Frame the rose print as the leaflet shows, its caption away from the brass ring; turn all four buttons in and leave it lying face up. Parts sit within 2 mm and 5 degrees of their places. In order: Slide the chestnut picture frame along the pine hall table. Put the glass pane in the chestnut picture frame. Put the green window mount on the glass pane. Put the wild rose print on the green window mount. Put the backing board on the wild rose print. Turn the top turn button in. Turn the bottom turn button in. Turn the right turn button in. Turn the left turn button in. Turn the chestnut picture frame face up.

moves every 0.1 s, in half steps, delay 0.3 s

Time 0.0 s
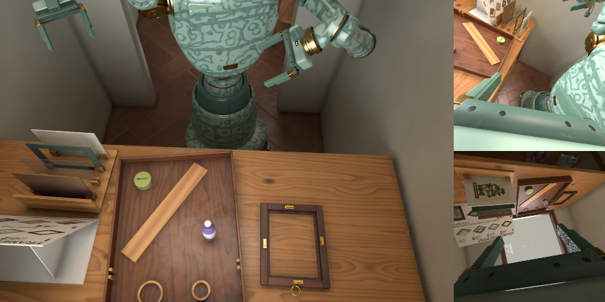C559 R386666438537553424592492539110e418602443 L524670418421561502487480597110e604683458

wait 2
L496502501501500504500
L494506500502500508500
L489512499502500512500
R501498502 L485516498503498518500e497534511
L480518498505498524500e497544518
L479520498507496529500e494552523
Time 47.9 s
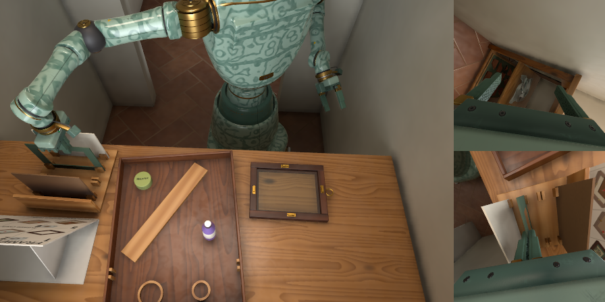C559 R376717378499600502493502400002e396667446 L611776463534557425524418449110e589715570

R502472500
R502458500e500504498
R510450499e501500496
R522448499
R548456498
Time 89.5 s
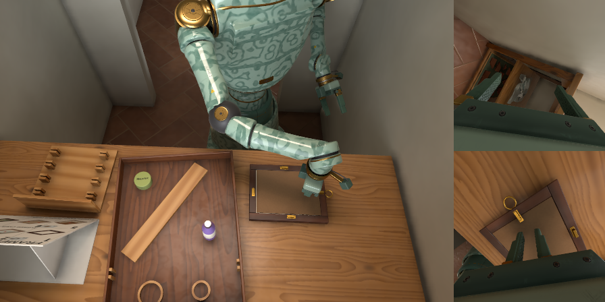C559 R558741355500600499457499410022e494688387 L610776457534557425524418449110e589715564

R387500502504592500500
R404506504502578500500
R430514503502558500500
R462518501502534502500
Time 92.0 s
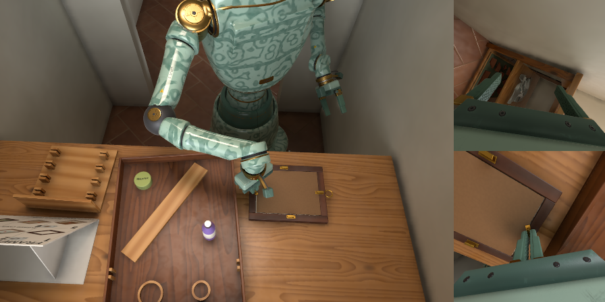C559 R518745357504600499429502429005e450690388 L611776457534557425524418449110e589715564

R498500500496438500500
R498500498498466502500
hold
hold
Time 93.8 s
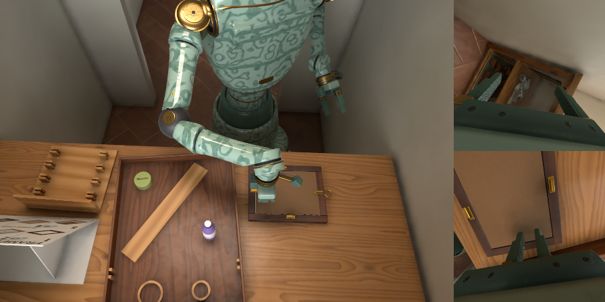C559 R528742348504600499499499400022e465690385 L611776457534557425524418449110e589715564

R522516481
R503514494
hold
R500502500
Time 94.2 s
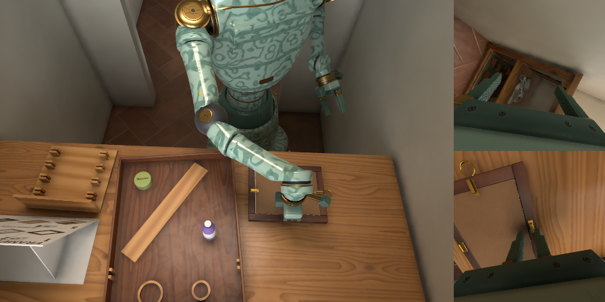C559 R544743336504600500498500400022e489687385 L611776457534557425524418449110e589715564

hold
hold
hold
R500502498503500506500
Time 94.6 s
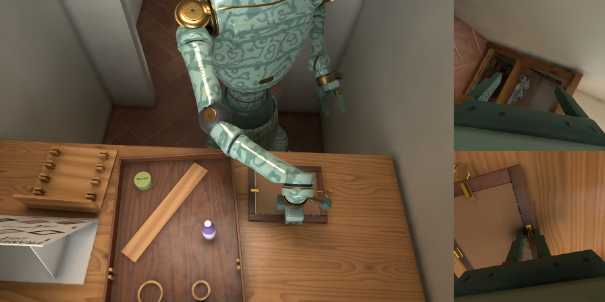C559 R544745335504600498498498400022e490687386 L611776457534557425524418449110e589715564

R500504496505500509478
hold
R500500498
hold
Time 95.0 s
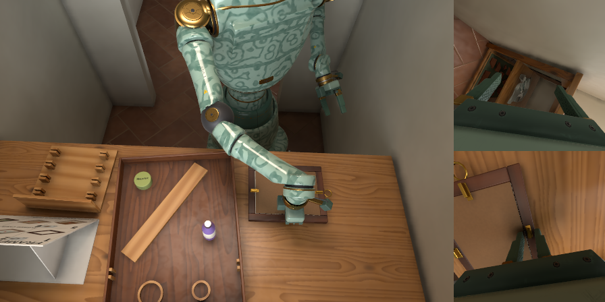C559 R544745335502600500498500400022e492687386 L610776457534557425524418449110e589715564

R498500500500496500500
R498500500500478500500
R498500500498454500500
R498500500498426500500
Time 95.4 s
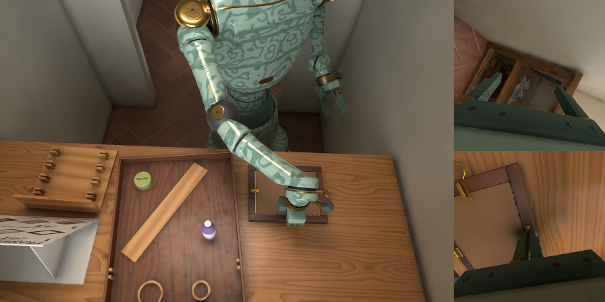C559 R544746335500600501498501400005e496685387 L611776457534557425524418449110e589715564

R500500498498406500500
R500500498498396500500
R500500498498394500500
R500500498498392500500
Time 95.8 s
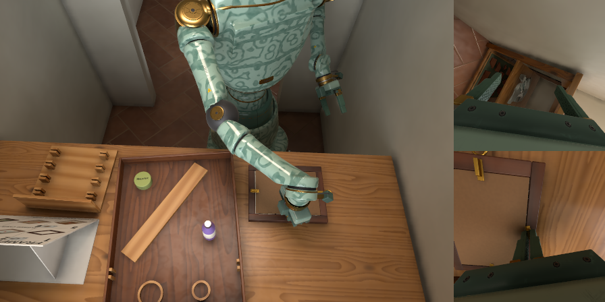C559 R544746335500600501539501408005e495686387 L611776457534557425524418449110e589715564

R500500500498396500500
R500500500498416500500
R502500500498438500500
R502500500498466500500
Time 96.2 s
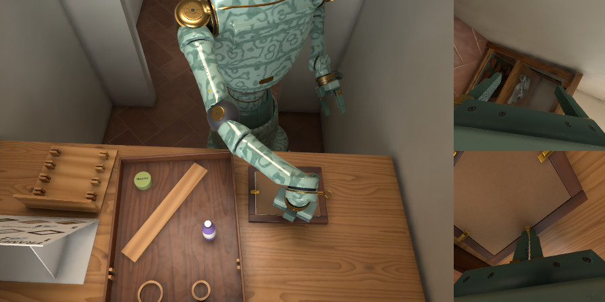C559 R544746335500600501593501463005e496686387 L611776457534557425524418449110e589715564

hold
hold
hold
R502500500500500498517
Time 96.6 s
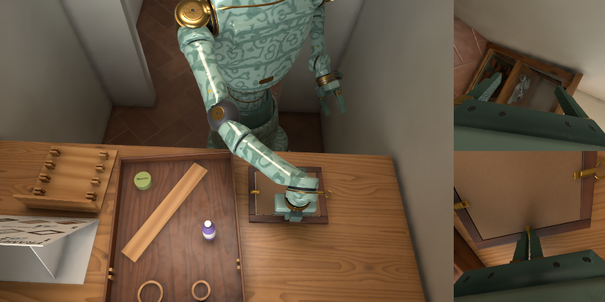C559 R544746335499600501600501500005e496686387 L610776457534557425524418449110e589715564

hold
hold
hold
R498494502500502500500
R499486508500506500500
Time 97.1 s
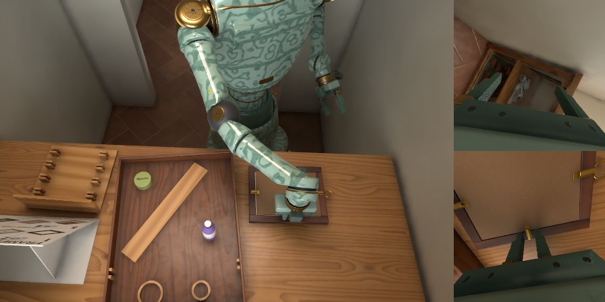C559 R544746334500600501600500500022e496686387 L611776457534557425524418449110e589715564

R499482524500526500500
R500484548500554500500e451514492
R501490570502576500500e443516493
R500494585502588500500e445516495
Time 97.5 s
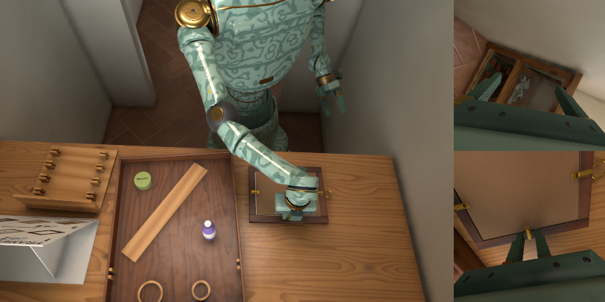C559 R544744335500600500600500498022e495687387 L611776457534557425524418449110e589715564

R499498591504594500500
R501498591504596500500
R501498589504596500500
R501498591504596501500
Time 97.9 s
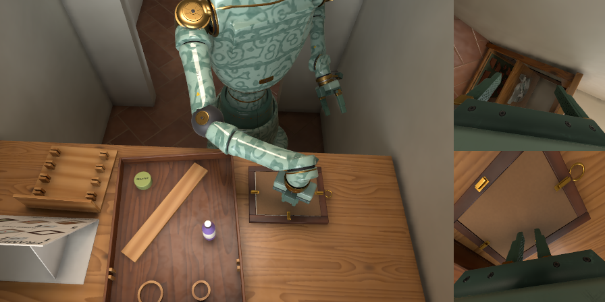C559 R545742348500600499586499450022e483690385 L611776457534557425524418449110e589715564

R500504581504586501500
R500512564504568500500
R499516542504544500500
R500518520502520502500
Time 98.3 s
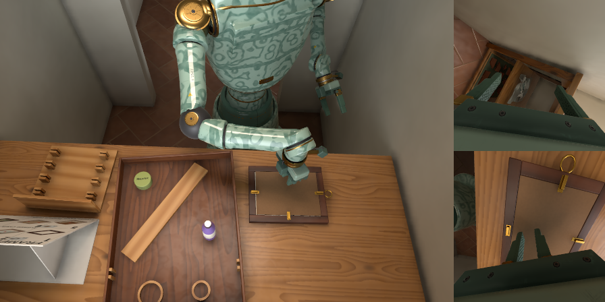C559 R545742367500600499533499406022e476690385 L611776457534557425524418449110e589715564

R501514506502506500500
R500506502
R498500500500500500500
hold
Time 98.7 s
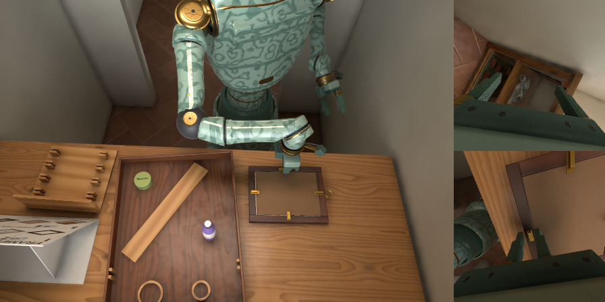C559 R545745377500600500499500400022e474690385 L610776457534557425524418449110e589715564

hold
hold
R500496498 L498506496
R499494494500498502478 L497518492502500502500
L496536484504500503500
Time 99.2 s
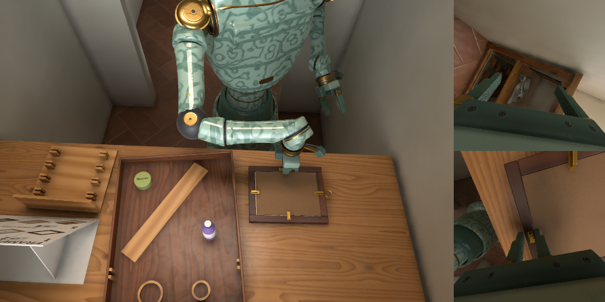C559 R545746377500600500498500400022e474691385 L611776457534557425524418449110e589715564

R500498498500496500500 L493552477508500503500
R500498500500478500500 L490566471510500503500
R500498500500454500500 L488574467511500505500
R500498500500426500500 L490578465511500505500
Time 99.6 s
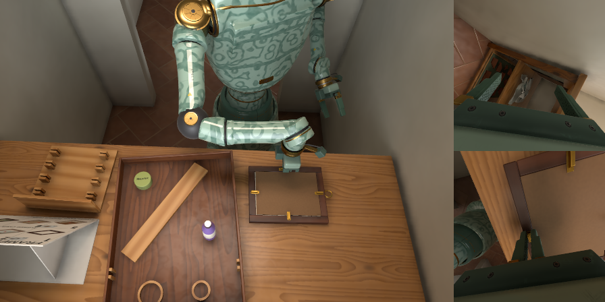C559 R545745376499600500499500400005e475690385 L610780455533558426525419447110e589717562

R500498500500406500500 L488580465511500507500
R500498500500396500500 L488580465511502507500
R500498500500392498500e503522510 L487580463513502504500
R500498500500394498500 L488578465513500504500
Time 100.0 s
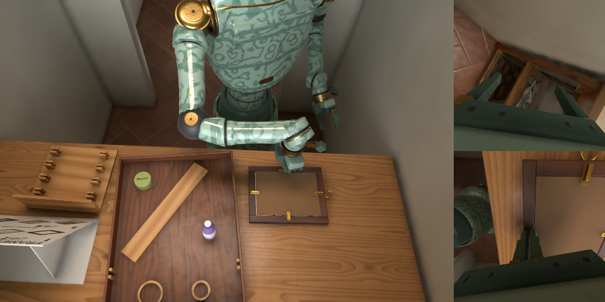C559 R545745376499600501531501405005e475691385 L608796448532564430527423442110e589727551

R500498500500396498500 L488576465511500507500
R500498500500416500500 L490568469511500505500
R500498502500440500500 L491558475508500503500
R500498502500468500500 L492540485506500503500
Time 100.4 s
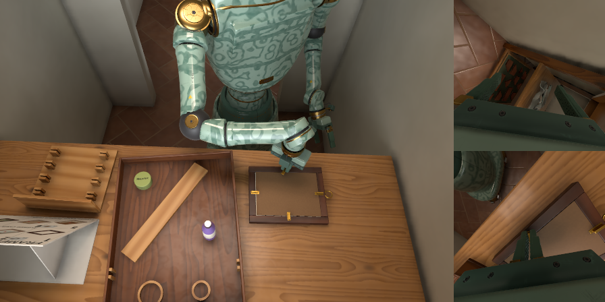C559 R545745376499600501589501455005e475695387 L606814440530571436529429436110e588735536

R500498502500488498500 L495524491
L498510496502502502500
hold
L500500502
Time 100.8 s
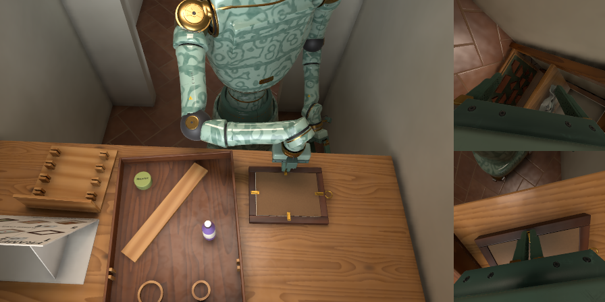C559 R545745376498600501600502500005e476697388 L604826435528575440531434432110e586739524

hold
hold
hold
hold
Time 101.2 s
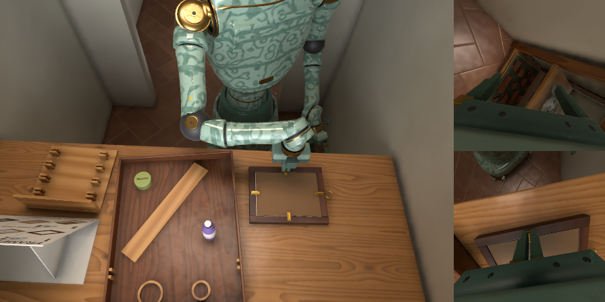C559 R545745376499600501600501501005e475697388 L604828434527576441531435431110e587739522

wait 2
B496502500
B486506500
L500498502 B474512500
B463518500
R501498508 B458520500
B459519501
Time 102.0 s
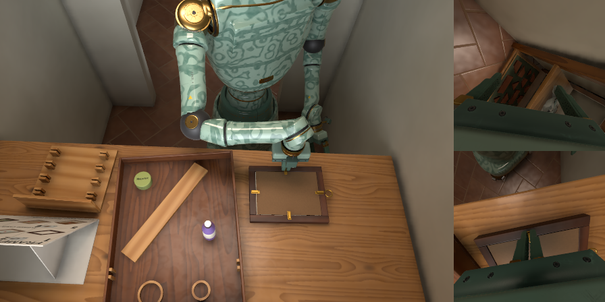C559 R545745378499600501600501501005e476697390 L604828436527576441531435430110e587739525

B465517501
B476512500
hold
hold
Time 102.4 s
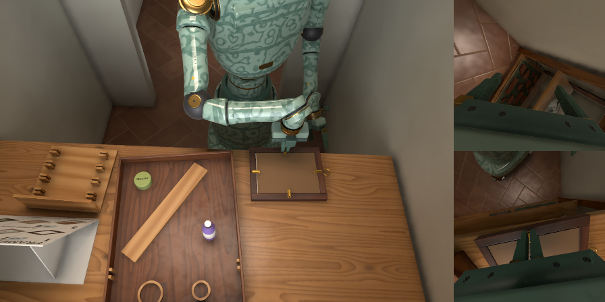C559 R546745397499600501600501501005e476697409 L605828455527576441531435431110e588739543

hold
hold
hold
hold
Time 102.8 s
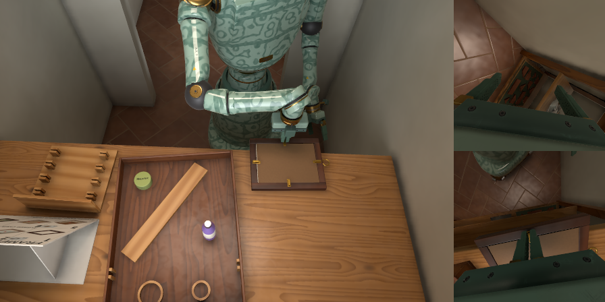C559 R546745404499600501600501501005e477697416 L605828462527576441531435431110e588739550

R500500500500500500517
hold
hold
hold
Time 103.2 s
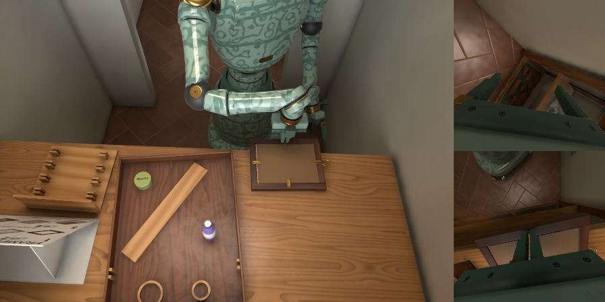C559 R546745404499600501600501501005e477697416 L605828462527576441531435431110e588739550

hold
R498494502
R498490502498502498503
R499486504493508491500
R499486508484516484508
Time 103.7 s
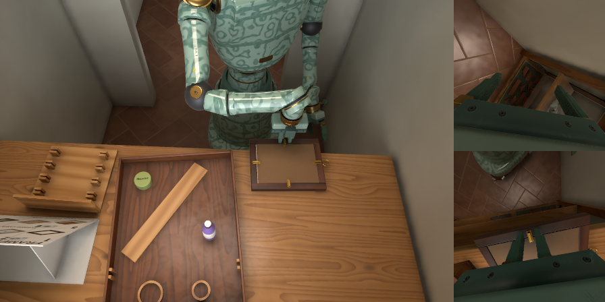C559 R546745404499600501600501501022e477697415 L605828462527576441531435431110e588739550

R495490511477524477500
R494496515470530469506
R492502517465534464500
R492502517463536462506
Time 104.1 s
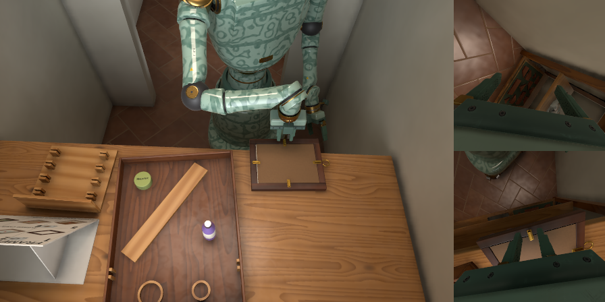C559 R546743405505600494600495495031e473698416 L605828462527576441531435431110e588739550

R492500517463538462500
R492500517463538462505
R490500515463536462500
R488500514463536462500
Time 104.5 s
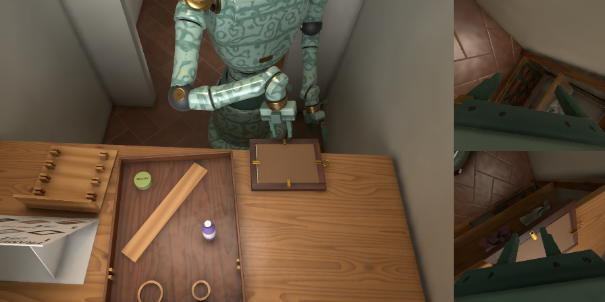C559 R545743408524591467591467476043e461705421 L605828462527576441531435431110e588739550

R489504509463538462500
R493508505463538464500
R494512501461538464500
R494514497461538464500
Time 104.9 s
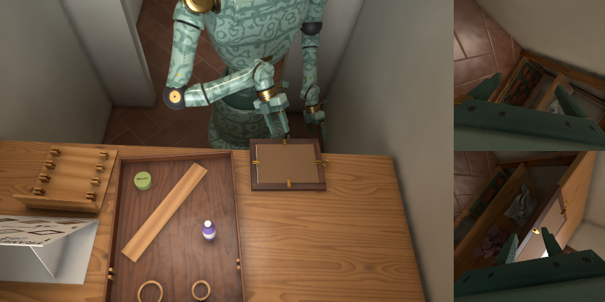C559 R543743411534569436570436467048e455716431 L605828462527576441531435431110e588739550

R494516497461538464500
R494516497461536462500
R494514499463534464500
R494514501468534468500e544530549
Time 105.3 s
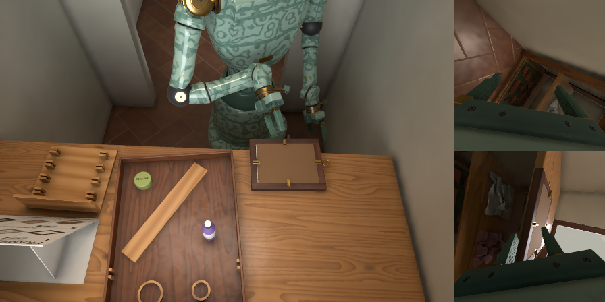C559 R541745412528540412540412473048e457726443 L605828462527576441531435431110e588739550

R494512501475528475500
R494508501482518484500
R496504500491508491500
hold
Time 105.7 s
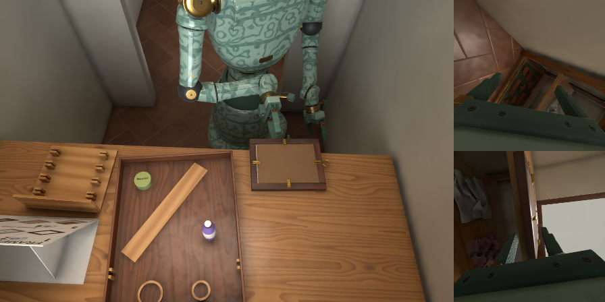C559 R540748411510510401510401492048e465734454 L605828462527576441531435431110e588739550

hold
R500498502500500500500
hold
R500500500
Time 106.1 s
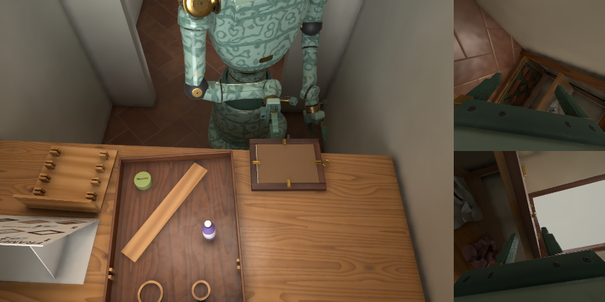C559 R539749411502500400502400500048e469736458 L605828462527576441531435431110e588739550

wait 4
R499498490
R499498476
R501498460
R502498451
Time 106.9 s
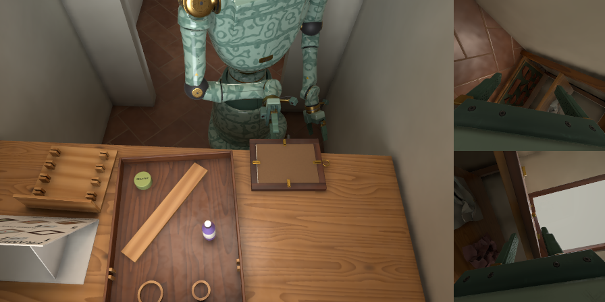C559 R539749411502500400502400500048e469736458 L605828462527576441531435431110e588739550

R501498458
R500498470
R500498484
R500498496500502500500
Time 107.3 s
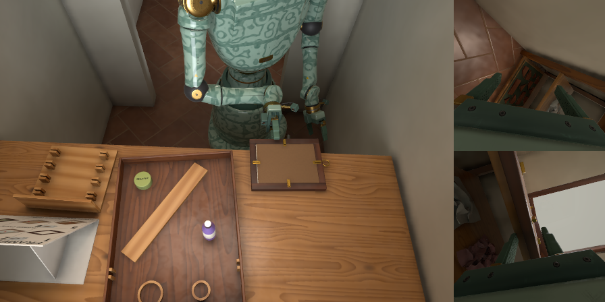C559 R540749402502500400502400500048e469734454 L605828462527576441531435431110e588739550

hold
R500498502500500500500
hold
R500500500500500500460
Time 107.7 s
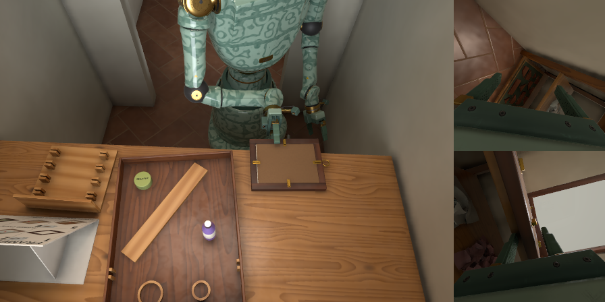C559 R540749400501500400502400500048e469733452 L605828462527576441531435431110e588739550

R500500500500500500460
R500500500500500500460
R498498500500500500481
hold
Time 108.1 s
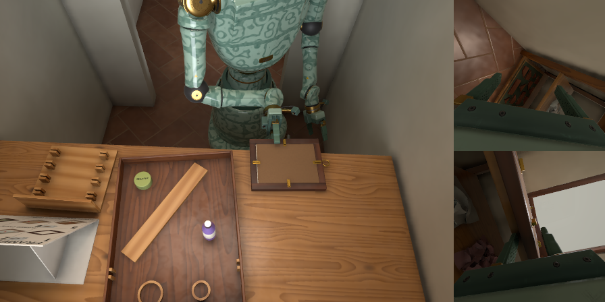C559 R540749400501500400502400500031e469733452 L605828462527576441531435431110e588739550

hold
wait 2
R500490500
R500480500
R501460496500500504500e496492482
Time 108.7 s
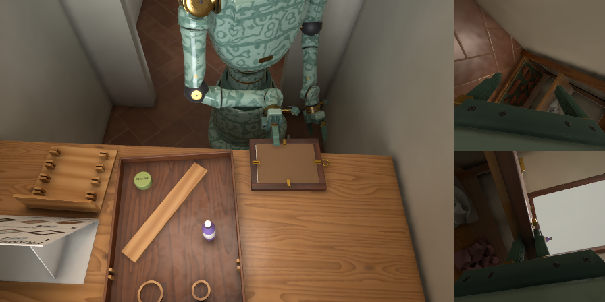C559 R540749399502500400502400500020e469733452 L605828462527576441531435431110e588739550

R503442490501498508500e495486472
R504424479504498516500e496480466
R504416469509498523500e501476462
R505412461514498529500e509474457
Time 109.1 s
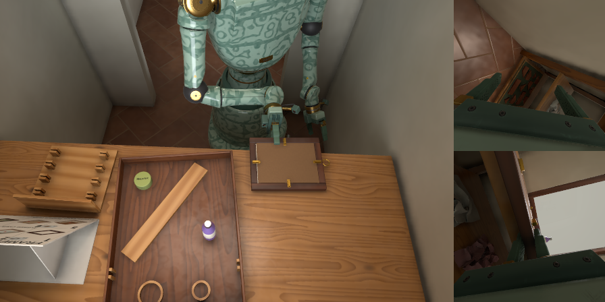C559 R540745399501503400504400497020e468733451 L605828462527576441531435431110e588739550

R505412457514496533500e517472456
R507412457516494534500e523470455
R509410459517490538500
R509410459517488542500
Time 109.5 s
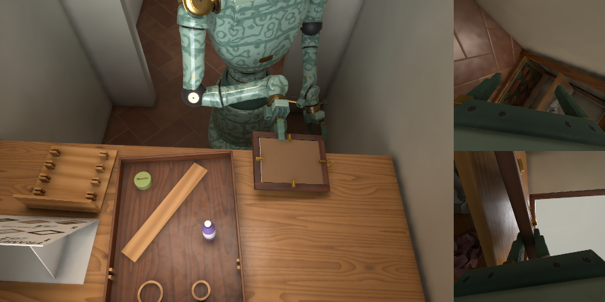C559 R541729393502515401522403486020e469728442 L605828462527576441531435431110e588739550

R509414459519484544500
R509420461520482546500
R510424465516480546500e544450460
R511436472514476547500e534448462
